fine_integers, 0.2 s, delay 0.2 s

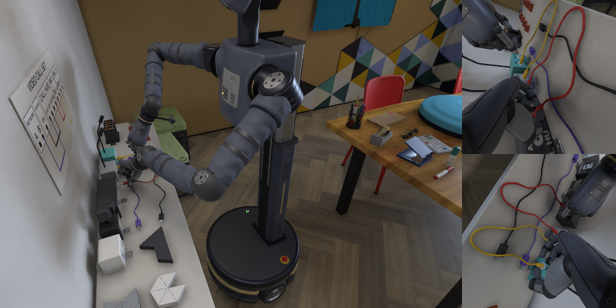R 462 -275 77, 36 -55 -75, 47 80 -37, 11, tips 17 28 107, 17 66 108, 7 44 74, -10 40 66, -21 39 59. L 541 -98 30, 55 -1 -83, 2 100 0, 1, tips 18 -35 107, 18 -57 108, 7 -45 63, -10 -43 55, -22 -42 50. Base. Camera 523 799 710, -37 -74 -57, -89 46 -2
46224,-27502,7715,5074,25015,-6886,1115,1730,2836,10677,1736,6551,10802,665,4351,7397,-1020,4038,6614,-2105,3947,5940,54116,-9780,2950,289,25560,-110,120,1776,-3470,10662,1842,-5707,10788,680,-4472,6257,-990,-4273,5543,-2213,-4173,5041,0,0,0

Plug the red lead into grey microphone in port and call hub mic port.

46218,-27492,7720,5074,25015,-6887,1120,1722,2855,10676,1716,6522,10788,664,4384,7362,-1039,4033,6553,-2063,3952,5939,54107,-9833,2841,1016,26251,-224,10,1783,-4156,10304,1936,-5106,10420,680,-4473,6295,-1022,-4239,5583,-2182,-4173,5032,5,0,0
